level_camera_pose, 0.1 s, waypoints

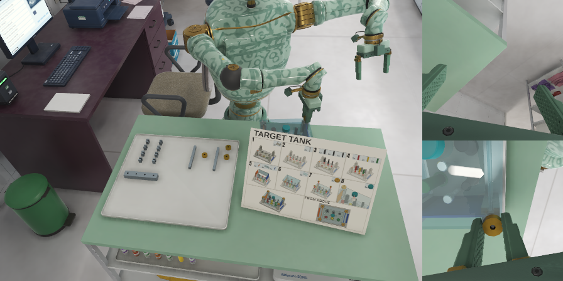R 311 943 983, 0 100 -1, -17 1 99, 22. L 574 824 1088, 10 92 -37, 96 0 28, 110. Base. Camera 1056, -6 73 68, 100 8 0
R578736496500600499483501599022 L643706522510592463596500528110 B500500500

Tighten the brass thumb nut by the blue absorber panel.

R578735495499600499548501588000
